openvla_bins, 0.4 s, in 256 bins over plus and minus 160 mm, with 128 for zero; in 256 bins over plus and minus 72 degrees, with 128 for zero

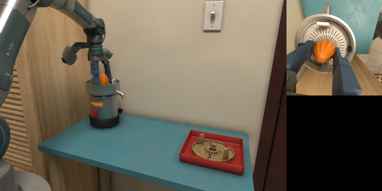R -214 -61 1002, 1 96 28, -65 21 -73, 55. Camera 439, 0 -96 -28

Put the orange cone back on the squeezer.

122 125 139 128 187 146 127
